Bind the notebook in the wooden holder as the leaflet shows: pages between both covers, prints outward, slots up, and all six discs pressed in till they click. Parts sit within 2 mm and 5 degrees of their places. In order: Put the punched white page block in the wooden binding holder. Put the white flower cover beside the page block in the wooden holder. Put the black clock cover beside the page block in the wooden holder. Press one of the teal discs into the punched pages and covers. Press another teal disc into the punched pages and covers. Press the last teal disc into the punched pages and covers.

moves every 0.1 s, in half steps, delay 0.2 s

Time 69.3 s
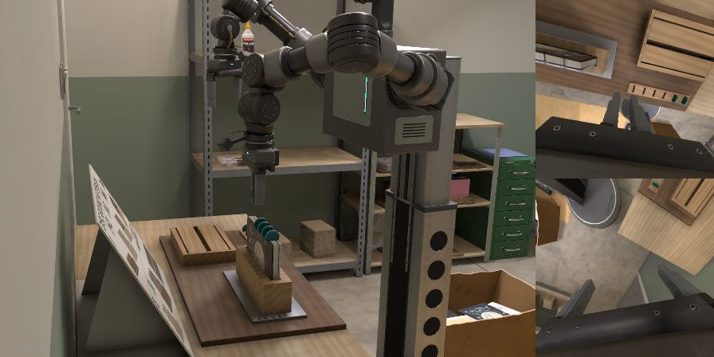C514 R466559727500600500445500416110e474478788 L491602617500600500473500596017e535510581

L490544611
L489542609
L491542607
L491544603
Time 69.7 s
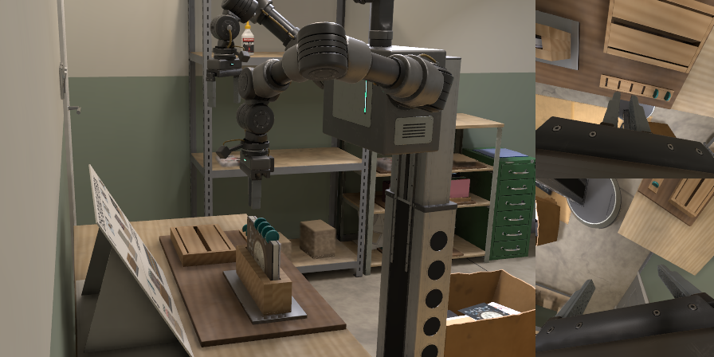C514 R466559727500600500445500416110e474478788 L489611639500600500473500596017e520515594

L492548584
L494554559
L496548531
L499536512
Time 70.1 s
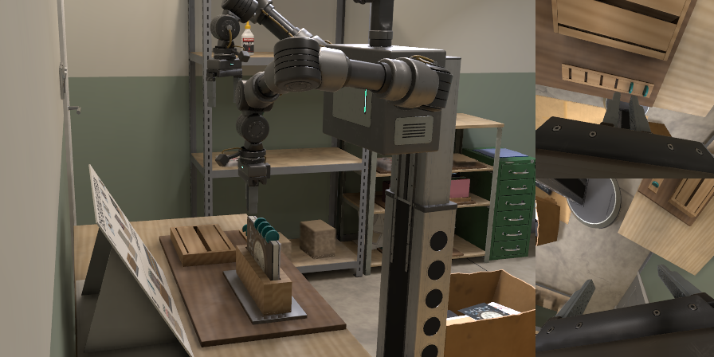C514 R466559727500600500445500416110e474478788 L487621656500600500473500596017e511524607

L502518501
hold
hold
hold
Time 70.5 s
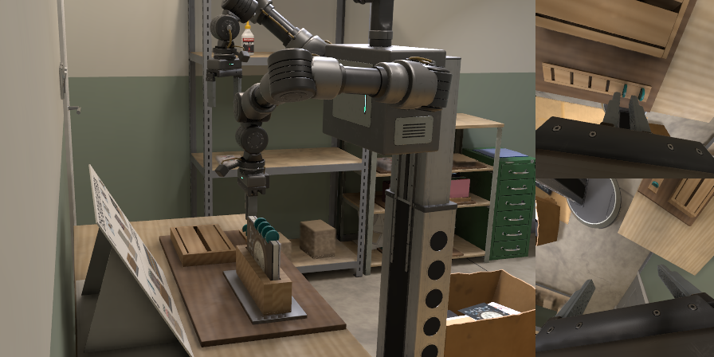C514 R466559727500600500445500416110e474478788 L487626657500600500473500596017e509527609

L498508499
L498518499
L500530500
L500538500
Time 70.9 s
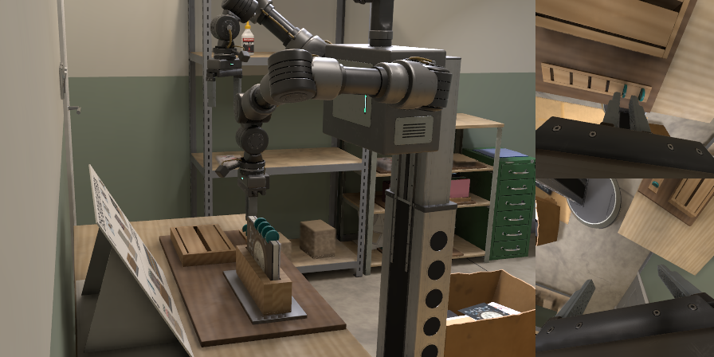C514 R466559727500600500445500416110e474478788 L487627657500600500473500596017e509528608

L500534500
L500524500
L500510500
hold
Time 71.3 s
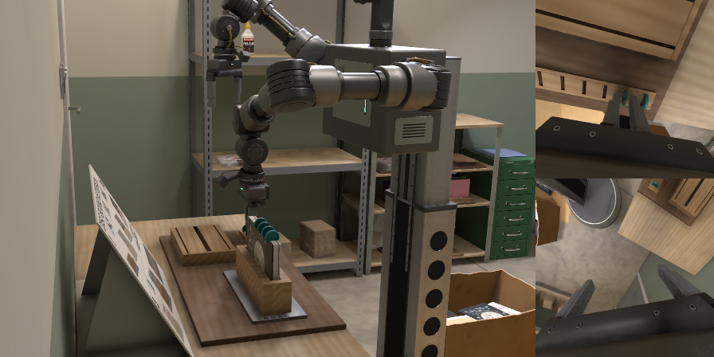C514 R466559727500600500445500416110e474478788 L487633657500600500473500596017e509533609

hold
L500500500500500500483
L500500500
hold
hold
